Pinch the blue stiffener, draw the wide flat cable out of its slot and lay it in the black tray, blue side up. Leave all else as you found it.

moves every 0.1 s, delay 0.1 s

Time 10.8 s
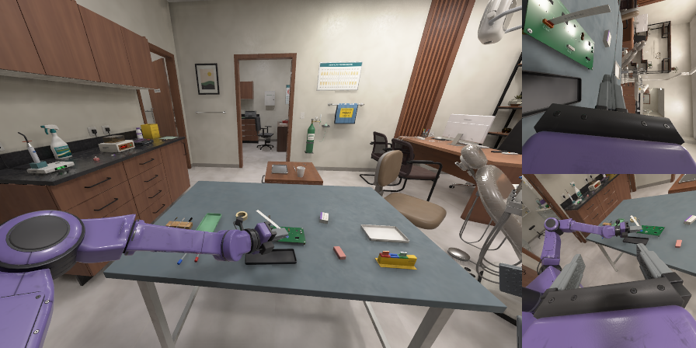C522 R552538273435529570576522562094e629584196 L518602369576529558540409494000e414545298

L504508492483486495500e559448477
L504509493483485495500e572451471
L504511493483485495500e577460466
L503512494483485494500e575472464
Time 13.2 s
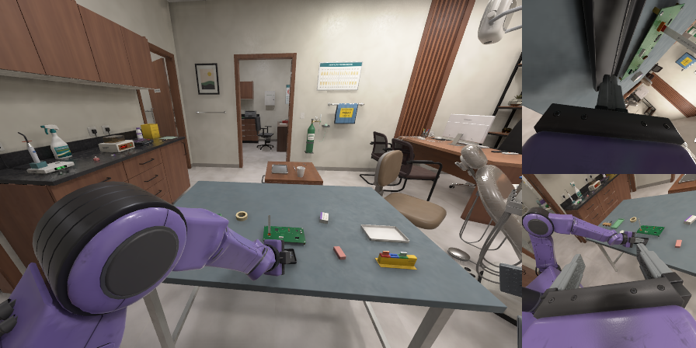C522 R552538273435529570576522562094e629584196 L520621364549560563503427568001e465526279

L500501500
hold
hold
hold
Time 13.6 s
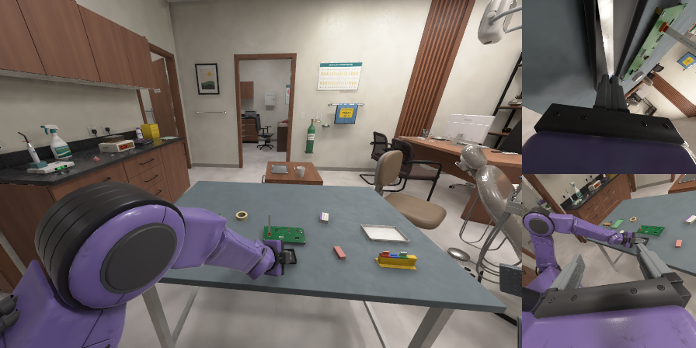C522 R552538273435529570576522562094e629584196 L520621364550560562503427568004e464526280

hold
L498498498
L497495497
L494489496499500501500
L491484496497500502500
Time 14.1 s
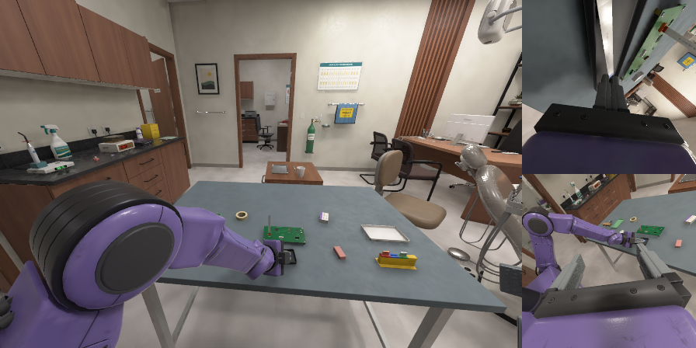C522 R552538273435529570576522562094e629584196 L519620363550561562503427568004e463526279

L488477498495500505500
L484473500492500507540
L481469502491500508540
L479468503490500508540e445498509
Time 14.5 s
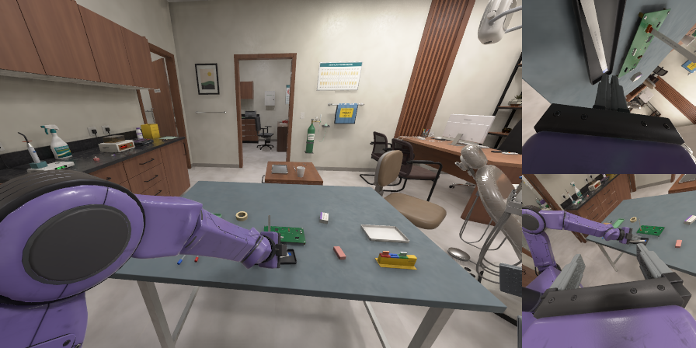C522 R552538273435529570576522562094e629584196 L514611362545568557508433574027e448521278

L479470503491500507540e452502509
L480475502492500506540e463503506
L486484501495500504514e480502502
Le492501501
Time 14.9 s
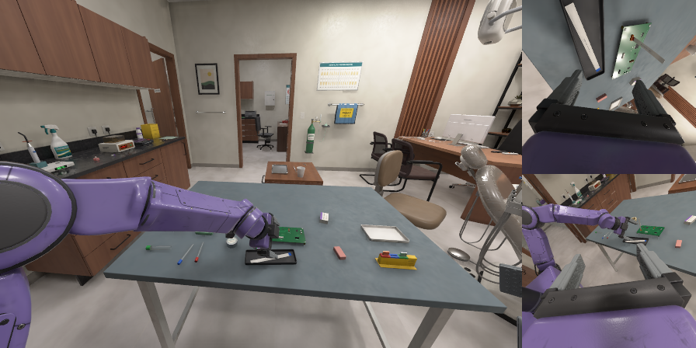C522 R552538273435529570576522562094e629584196 L507601363539578549513442581094e434521280

hold
hold
hold
hold
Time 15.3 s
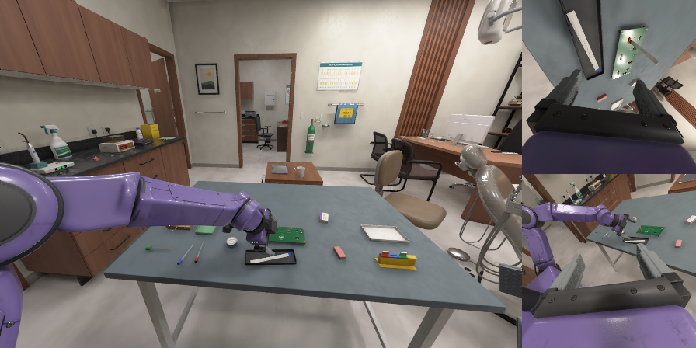C522 R552538273435529570576522562094e629584196 L506600363538579549514443581094e433522280

hold
hold
hold
hold
